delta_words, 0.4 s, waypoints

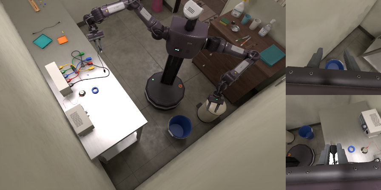R -244 1099 872, 29 77 -58, -90 0 -44, 17. L 630 1343 507, -15 76 -63, -97 0 23, 52. Base. Camera 2400, 6 91 42, 100 -6 0

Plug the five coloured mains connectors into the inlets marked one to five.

R left 1 close 5 L right 0 B500500500
